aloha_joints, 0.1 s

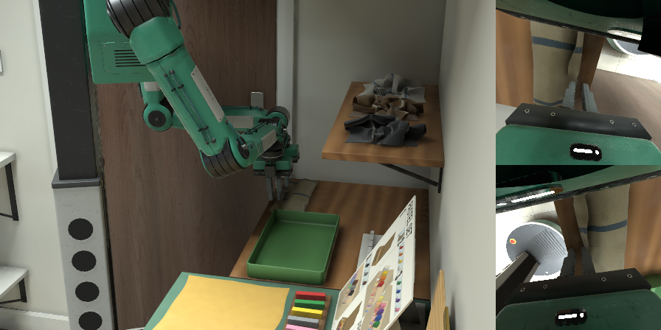R joints 26 1 -69 75 20 -85 -4, 437 88 827, 7 -3 -100, 93 -37 8, 14. L joints 2 8 -17 92 9 -87 -93, 479 187 829, 8 -4 -100, -93 36 -9, 14. Torso joints 882. Base. Camera 113 -1744 1629, 12 93 -35, 99 -13 -1
[0.042, 0.146, -0.305, 1.605, 0.160, -1.510, -1.631, 0.13, 0.459, 0.009, -1.204, 1.307, 0.352, -1.476, -0.062, 0.12, 0.882, 0.000, 0.000, 0.000]

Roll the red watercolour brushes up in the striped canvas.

[0.082, 0.140, -0.312, 1.615, 0.164, -1.596, -1.622, 0.13, 0.477, 0.017, -1.173, 1.339, 0.403, -1.521, -0.086, 0.12, 0.882, 0.000, 0.000, 0.000]
